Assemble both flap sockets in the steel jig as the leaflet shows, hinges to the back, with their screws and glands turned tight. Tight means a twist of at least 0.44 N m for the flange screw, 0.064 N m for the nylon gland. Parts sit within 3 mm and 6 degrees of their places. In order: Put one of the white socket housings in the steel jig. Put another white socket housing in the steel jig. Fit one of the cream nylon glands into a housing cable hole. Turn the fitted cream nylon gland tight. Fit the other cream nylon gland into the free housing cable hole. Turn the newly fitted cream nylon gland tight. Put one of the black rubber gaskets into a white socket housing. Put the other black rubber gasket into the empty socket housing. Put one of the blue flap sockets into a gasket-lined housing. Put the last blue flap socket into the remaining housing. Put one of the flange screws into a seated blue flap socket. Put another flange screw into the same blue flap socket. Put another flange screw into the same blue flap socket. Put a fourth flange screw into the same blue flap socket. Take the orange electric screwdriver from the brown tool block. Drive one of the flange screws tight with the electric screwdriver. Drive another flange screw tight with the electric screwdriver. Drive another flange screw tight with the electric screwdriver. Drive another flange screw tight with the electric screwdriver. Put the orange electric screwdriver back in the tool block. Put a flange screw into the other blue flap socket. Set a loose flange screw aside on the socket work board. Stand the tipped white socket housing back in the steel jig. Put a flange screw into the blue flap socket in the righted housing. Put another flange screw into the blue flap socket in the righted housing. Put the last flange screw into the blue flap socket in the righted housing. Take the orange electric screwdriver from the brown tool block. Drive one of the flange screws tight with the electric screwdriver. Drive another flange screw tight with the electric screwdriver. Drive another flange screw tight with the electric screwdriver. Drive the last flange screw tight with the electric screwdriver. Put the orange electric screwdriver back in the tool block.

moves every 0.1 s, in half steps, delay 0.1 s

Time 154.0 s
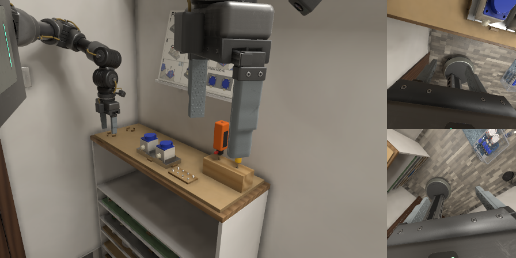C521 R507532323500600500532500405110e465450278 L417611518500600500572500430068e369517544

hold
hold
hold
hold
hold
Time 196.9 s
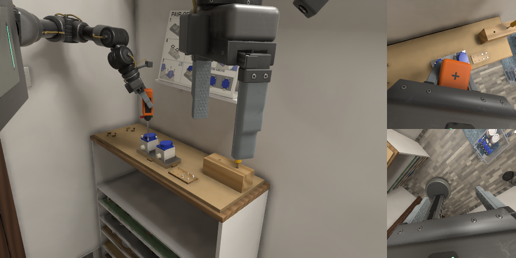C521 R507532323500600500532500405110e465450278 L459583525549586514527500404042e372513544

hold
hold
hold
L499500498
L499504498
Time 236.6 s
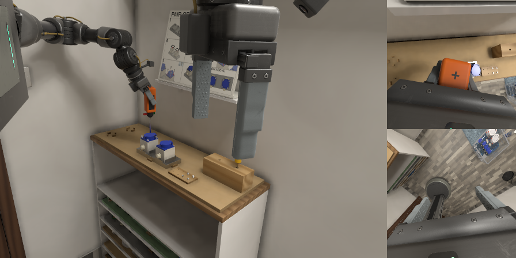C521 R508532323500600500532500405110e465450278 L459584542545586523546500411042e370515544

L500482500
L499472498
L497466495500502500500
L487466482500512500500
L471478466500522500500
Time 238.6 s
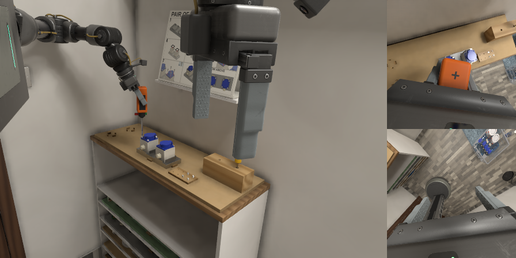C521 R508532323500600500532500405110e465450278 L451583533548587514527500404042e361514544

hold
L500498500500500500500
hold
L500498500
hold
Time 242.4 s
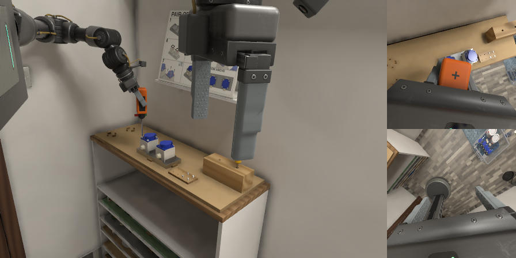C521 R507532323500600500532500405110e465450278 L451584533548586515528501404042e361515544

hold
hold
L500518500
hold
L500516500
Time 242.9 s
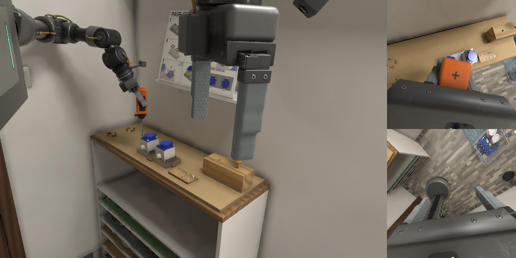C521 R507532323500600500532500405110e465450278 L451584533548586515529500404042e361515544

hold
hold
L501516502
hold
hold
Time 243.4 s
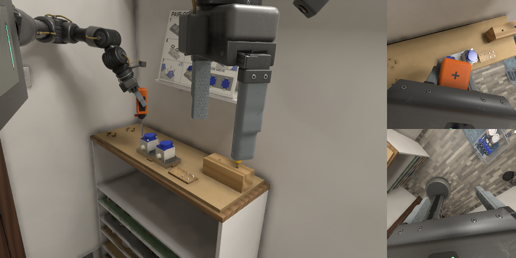C521 R507532323500600500532500405110e465450278 L451584533549586515528500404042e361515544

hold
L500518500
hold
hold
hold
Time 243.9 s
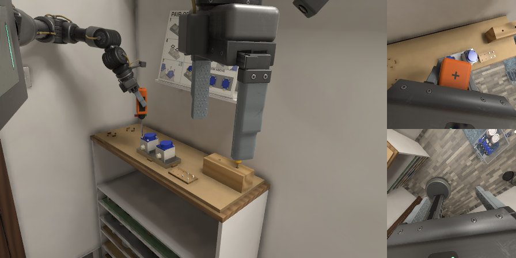C521 R507532323500600500532500405110e465450278 L451584533549586515529500404042e361515544

hold
hold
hold
hold
hold
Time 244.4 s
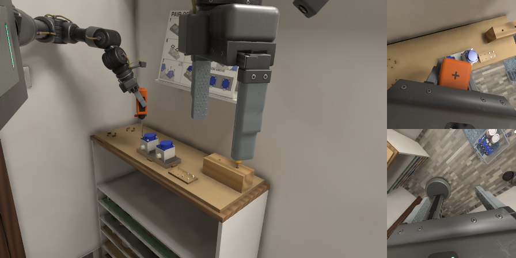C521 R507532323500600500532500405110e465450278 L451584533549586515528500404042e361515544

hold
hold
hold
L502516499
hold
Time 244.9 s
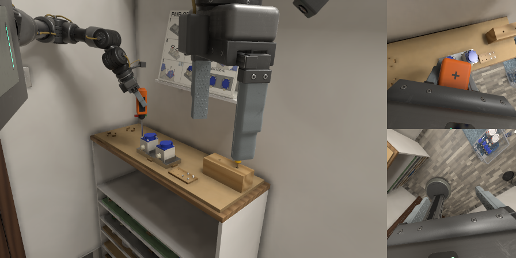C521 R507532323500600500532500405110e465450278 L451584533548586516530500405042e361515544

L502518499
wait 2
L501514502498498501500
L501510502498488501500
L500506503498484501500
L500504503498482501500
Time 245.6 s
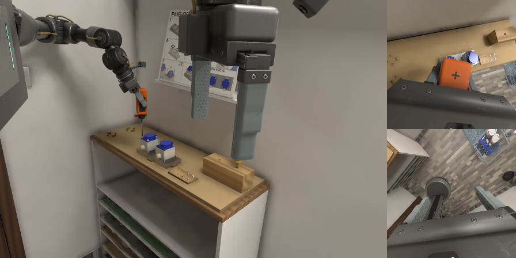C521 R507532323500600500532500405110e465450278 L451584533547586518536500407042e362515544

L498502501500486500500
L500500500500490500500
hold
L500500500
hold
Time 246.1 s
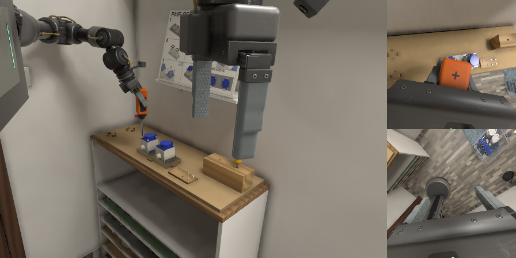C521 R508532323500600500532500405110e465450278 L451584534545586522543500410042e365515544

hold
L500496500
L500492500
L500486500
L499482498
L499474498
L504466499500502500500
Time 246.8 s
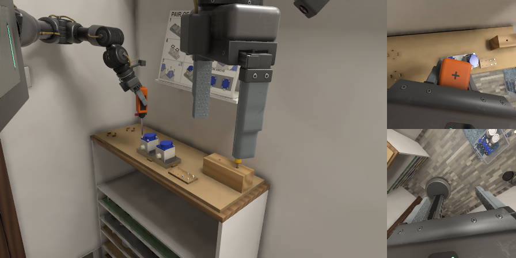C521 R508532323500600500532500405110e465450278 L451583534545587522543500410042e365515544

L532466500500510500500
L561476496500518500500
L579500498500524500500
L579520498500524500500
L553522499502516499500
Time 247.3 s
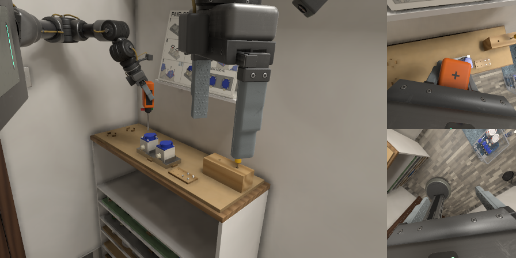C521 R508532323500600500532500405110e465450278 L462578533547587516532500405042e374515544

L522510499502508499500
hold
hold
hold
hold
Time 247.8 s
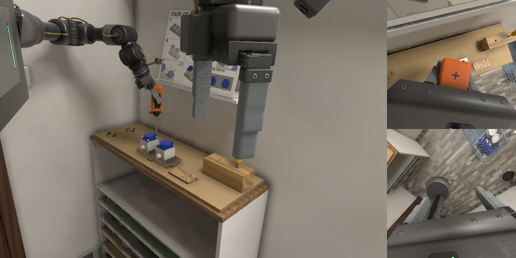C521 R507532323500600500532500405110e465450278 L467580533548586514527500404042e376516543

L502500499
L502500499
hold
hold
L499498498
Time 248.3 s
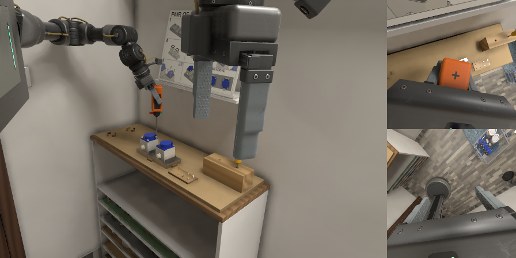C521 R508532323500600500532500405110e465450278 L467581533548587514527500404042e376516543

L499502498
L499508498
L499508498
L499506498
L499504498
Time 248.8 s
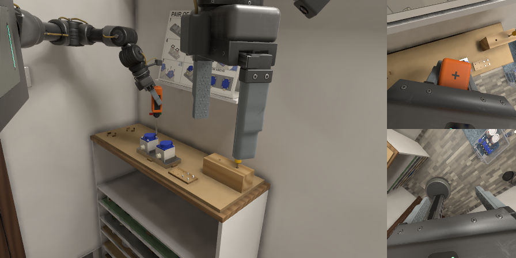C521 R508532323500600500532500405110e465450278 L467582533548587514527500404042e376517543

L499504498
L499502498
L499502498
L500504500
L500498500
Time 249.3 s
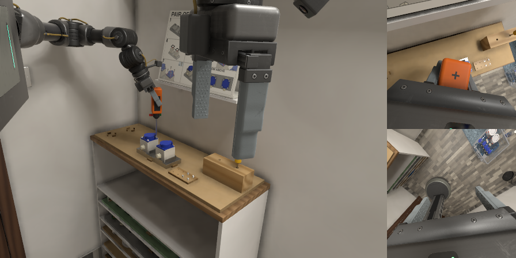C521 R508532323500600500532500405110e465450278 L467583533548587514527500404042e376517543

hold
hold
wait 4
L500504500
L500510500
L499514498
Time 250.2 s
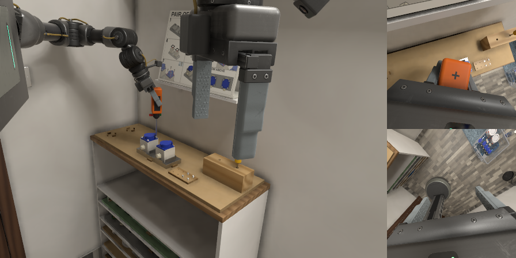C521 R508532323500600500532500405110e465450278 L467583533548587514527500404042e376517543

L500516500
hold
hold
L501516502
L500518500
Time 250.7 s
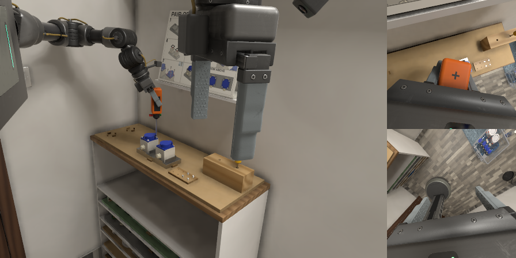C521 R507532323500600500532500405110e465450278 L467583533548586514528500404042e376518543

hold
hold
hold
L501518502
hold
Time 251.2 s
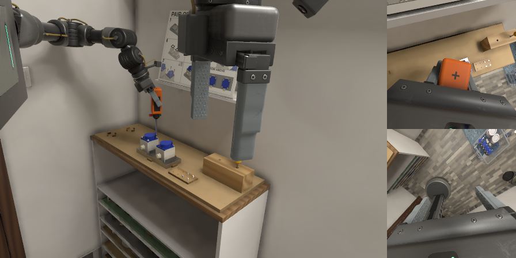C521 R507532323500600500532500405110e465450278 L467583533548586515528500404042e376518543

hold
hold
hold
hold
hold
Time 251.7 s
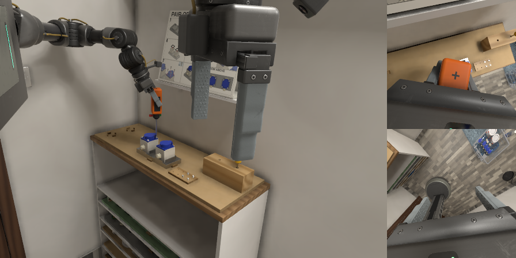C521 R507532323500600500532500405110e465450278 L467583533548586515529501404042e377518543

hold
L501518502
hold
hold
hold
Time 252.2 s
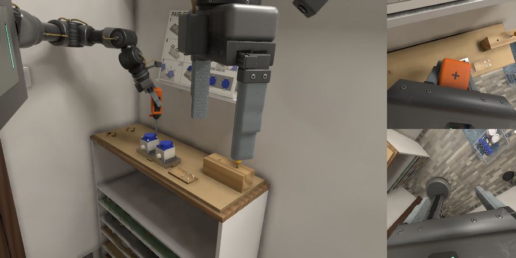C521 R507532323500600500532500405110e465450278 L467583533548586515529500404042e377518543

hold
L500518500
hold
hold
hold
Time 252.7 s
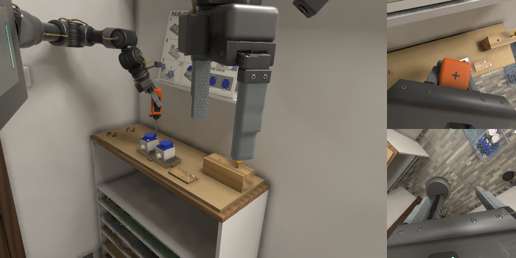C521 R507532323500600500532500405110e465450278 L467584533548586515529501404042e377518543

hold
L501518502
hold
hold
L500518500
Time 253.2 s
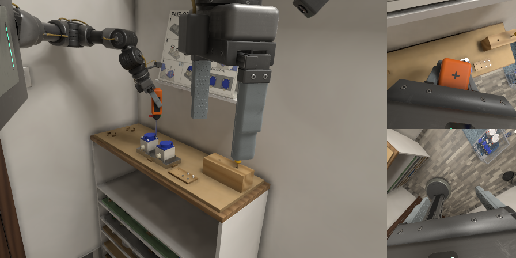C521 R507532323500600500532500405110e465450278 L467584533548586515529500404042e377518543

hold
hold
hold
L501518502
hold
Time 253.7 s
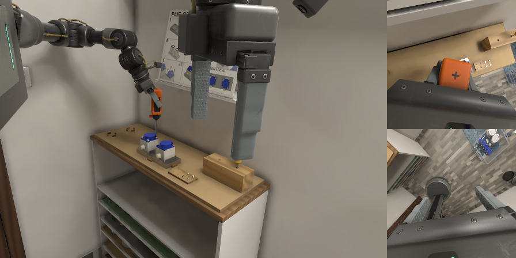C521 R507532323500600500532500405110e465450278 L467584533548586515529500404042e377518543

L500518500
L500518500
hold
hold
L501518502
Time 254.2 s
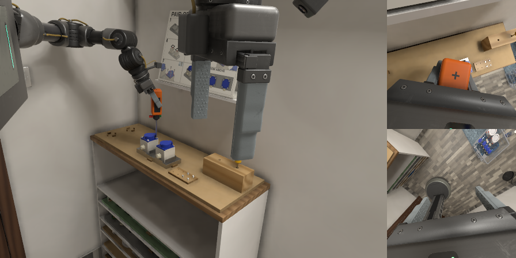C521 R507532323500600500532500405110e465450278 L467584533548586515528501404042e377518543

hold
L500520500
L500518500
hold
hold
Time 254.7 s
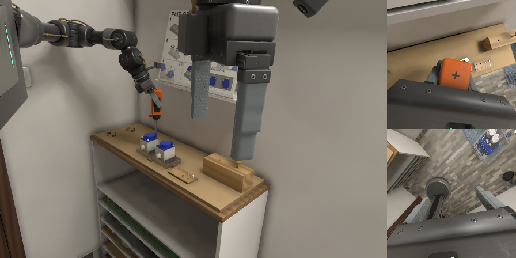C521 R507532323500600500532500405110e465450278 L467584533548586515529500404042e377518543

hold
L501516502498498501500
L500512503498490501500
L500508503500484500500
L500506503500484500500
L500504503500486500500
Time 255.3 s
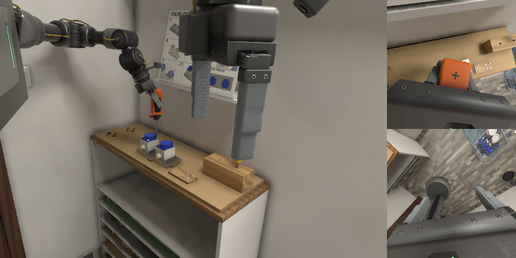C521 R507532323500600500532500405110e465450278 L467584533547586519536501407042e378518543

hold
hold
hold
L498500501
L498496501
L501490502498498501500
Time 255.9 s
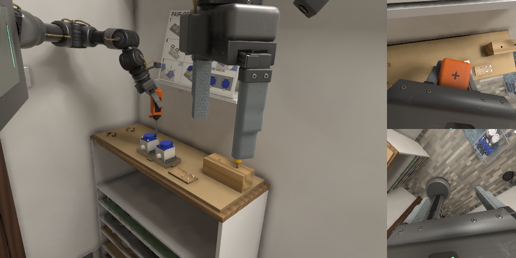C521 R508532323500600500532500405110e465450278 L467584533546586521541500409042e380518543

L500482500
L500472500500500500500
L504466495500500497500
L536474482503496493500
L573488465502494489500
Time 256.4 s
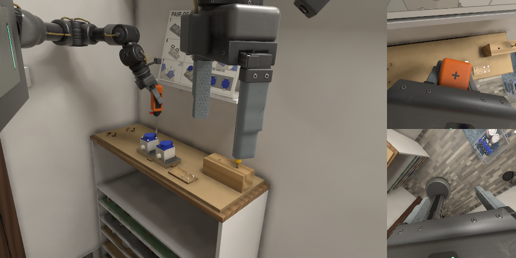C521 R507532323500600500532500405110e465450278 L469579533547586521542500409042e381517543

L602504447502492489500
L611510439503494490500
L610512427501496492500e616514460
L607510422503496493500e617508454
L601506421503496493500
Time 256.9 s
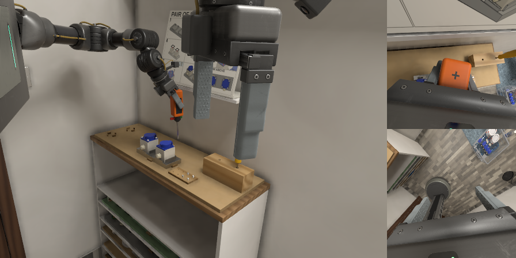C521 R508532323500600500532500405110e465450278 L492581520551582524546498411042e402520537

L599504418501496494500
L600504419502496496500
L603504420502494499500
L604504422504494502500
L602502426502494503500
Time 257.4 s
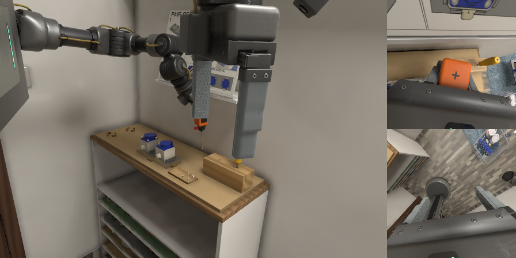C521 R508532323500600500532500405110e465450278 L518583498552581528550498413042e434522516

L582502439503496505500
L559506456505496507500
L531504478503496505500
hold
hold
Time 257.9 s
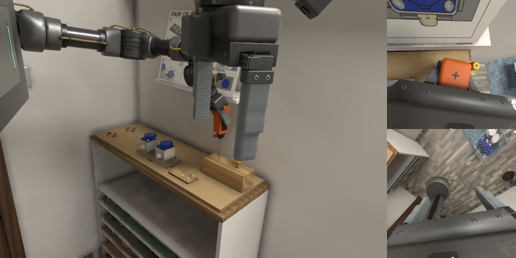C521 R508532323500600500532500405110e465450278 L531585489548582532553502415042e447522500

hold
L497498500
L499500498
L500504497500498500500
L500508500500496500500e504498495
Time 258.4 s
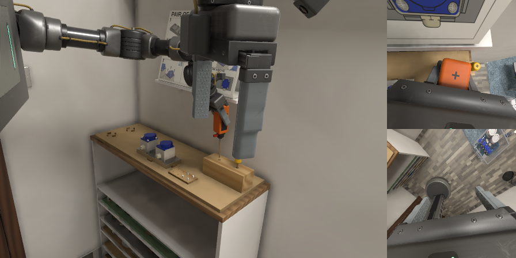C521 R508532323500600500532500405110e465450278 L531585489548582532553502415042e447522500

L501512502498494501500
L500510503
L500510500498496501500
L498510501500496500500
L501510502499494498500
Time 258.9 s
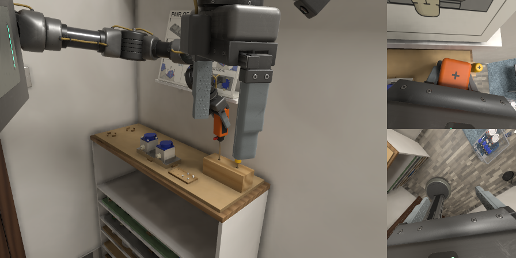C521 R508532323500600500532500405110e465450278 L532588489546583533556502417042e448523498

L500510503499494498500
hold
hold
hold
hold
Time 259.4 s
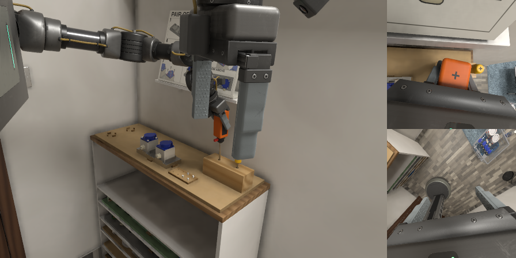C521 R507532323500600500532500405110e465450278 L532589490546582534558501419042e448523497

hold
L497498500
L497500500
L498504501
L501506502498498501500
L501508502498496501500
L501506502498494501500
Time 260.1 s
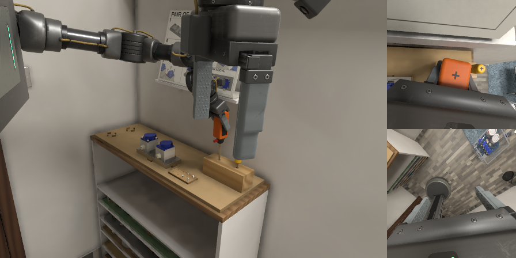C521 R508532323500600500532500405110e465450278 L532590490545583533559501419042e448524497

hold
hold
L499498498
hold
hold
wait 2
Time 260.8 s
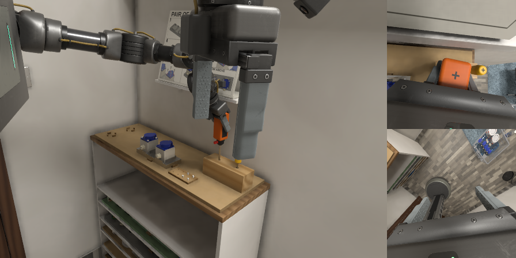C521 R508532323500600500532500405110e465450278 L532592490543583534561501421042e449525496

L497496500
hold
hold
L497496500
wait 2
L501504502497498502500
L502516503495492503500
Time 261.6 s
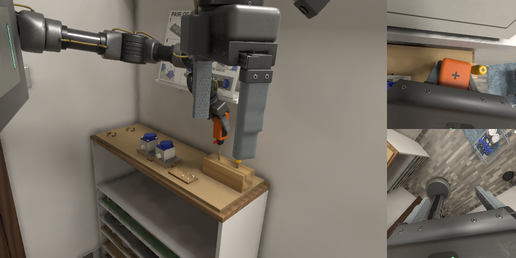C521 R508532323500600500532500405110e465450278 L532591490544583534561501421042e448525497

L503530505495486506500
L503542508495482506500
L502542506495486506500
L500536503497490502500
L498522501
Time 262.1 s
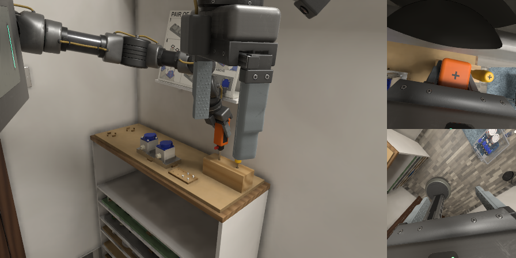C521 R508532323500600500532500405110e465450278 L533599492537586535568500427042e451528491

L498514501500498500520
L497506500
hold
hold
hold
